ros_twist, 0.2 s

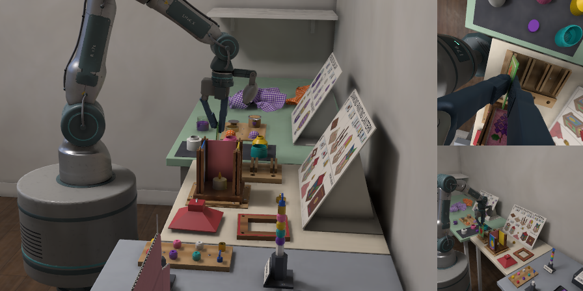R 367 -218 128, -3 4 -100, 63 -78 -5, 2. Base. Camera -904 -1454 637, 68 66 -30, 70 -71 1

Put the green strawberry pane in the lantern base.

twist: {linear: {x: -0.063, y: -0.060, z: 0.142}, angular: {x: -0.02, y: -0.02, z: 0.63}}
gripper: {position: 0.000}
cmd_vel: {linear: {x: 0.000, y: 0.000}, angular: {z: 0.00}}
